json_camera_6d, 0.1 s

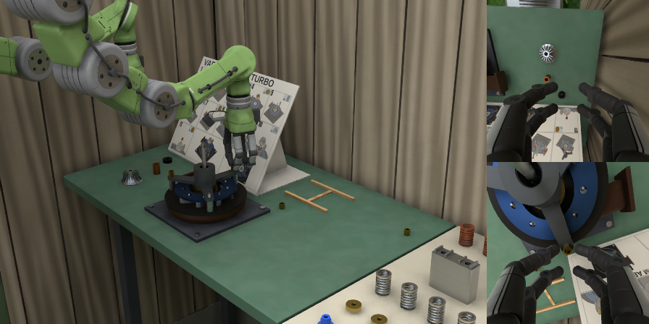R -7 1 1690, 3 92 40, -33 -37 87, 21, tips 19 -19 146, 18 18 146, -18 15 146, -18 -15 145. L -308 -152 1859, 3 92 40, -64 -29 71, 29, tips 19 23 147, 18 -22 147, -18 -23 146, -18 23 147. Base. Camera 773, -3 -92 -40
{"right": {"position": [-0.007, 0.001, 1.690], "rotation": [-0.943, 0.156, -0.295, -0.332, -0.369, 0.868], "gripper": 0.021, "thumb": [0.019, -0.019, 0.146], "index": [0.018, 0.018, 0.146], "middle": [-0.018, 0.015, 0.146], "ring": [-0.018, -0.015, 0.145]}, "left": {"position": [-0.308, -0.152, 1.859], "rotation": [-0.769, 0.276, -0.576, -0.638, -0.288, 0.714], "gripper": 0.029, "thumb": [0.019, 0.023, 0.147], "index": [0.018, -0.022, 0.147], "middle": [-0.018, -0.023, 0.146], "ring": [-0.018, 0.023, 0.147]}, "base": [0.000, 0.000, 0.000]}

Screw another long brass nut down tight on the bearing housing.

{"right": {"position": [-0.013, -0.002, 1.697], "rotation": [-0.636, 0.327, -0.699, -0.771, -0.229, 0.595], "gripper": 0.021, "thumb": [0.019, -0.019, 0.146], "index": [0.018, 0.019, 0.146], "middle": [-0.018, 0.017, 0.146], "ring": [-0.018, -0.017, 0.146]}, "left": {"position": [-0.308, -0.152, 1.858], "rotation": [-0.769, 0.276, -0.576, -0.638, -0.288, 0.714], "gripper": 0.029, "thumb": [0.019, 0.023, 0.147], "index": [0.018, -0.023, 0.147], "middle": [-0.018, -0.023, 0.146], "ring": [-0.018, 0.023, 0.146]}, "base": [0.000, 0.000, 0.000]}
